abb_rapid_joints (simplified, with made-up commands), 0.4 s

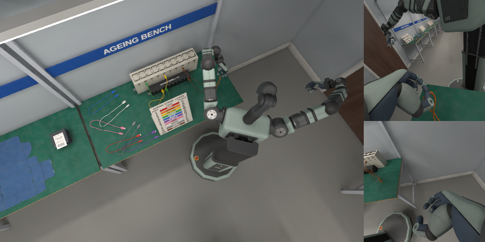R joints 140 49 -14 64 -35 -80 7, 447 -432 1146, -53 60 -60, 82 18 -54, 10, tips 14 23 91, 14 55 91, 6 37 62, -8 34 56. L joints 123 18 0 77 -64 -70 -43, 443 180 1091, -45 5 -89, 10 99 0, 0, tips 15 -30 91, 17 -40 91, 6 -38 53, -8 -36 47. Torso joints 828. Base. Camera -414 322 2523, 30 4 -95, 22 -97 2
T_ROB_R: MoveAbsJ [140.2,48.8,-14.0,63.6,-35.5,-80.1,6.9], v10, fine, tool0;
T_ROB_R: g_MoveTo 10.1;
T_ROB_R: Set_thumb [14.4,23.1,90.7];
T_ROB_R: Set_index [14.5,55.1,91.5];
T_ROB_R: Set_middle [5.6,36.5,62.1];
T_ROB_R: Set_ring [-8.4,33.5,55.6];
T_ROB_L: MoveAbsJ [123.2,17.6,-0.4,76.6,-63.7,-69.6,-42.6], v10, fine, tool0;
T_ROB_L: g_MoveTo 0.0;
T_ROB_L: Set_thumb [14.8,-29.8,91.1];
T_ROB_L: Set_index [17.2,-40.4,91.3];
T_ROB_L: Set_middle [5.8,-37.8,53.4];
T_ROB_L: Set_ring [-8.3,-35.9,47.0];
Set_torso [827.6];
Set_base [0.0,0.0,0.0];

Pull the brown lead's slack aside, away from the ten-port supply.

T_ROB_R: g_MoveTo 10.0;
T_ROB_R: Set_thumb [14.1,22.4,91.1];
T_ROB_R: Set_index [14.4,55.4,91.4];
T_ROB_R: Set_middle [5.6,36.3,61.9];
T_ROB_R: Set_ring [-8.4,33.5,55.7];
T_ROB_L: MoveAbsJ [124.2,17.2,2.6,76.3,-63.0,-70.9,-40.2], v50, fine, tool0;
T_ROB_L: g_MoveTo 0.4;
T_ROB_L: Set_thumb [15.3,-35.8,88.3];
T_ROB_L: Set_index [17.3,-35.3,87.4];
T_ROB_L: Set_middle [5.8,-37.3,52.9];
T_ROB_L: Set_ring [-8.2,-35.2,47.7];
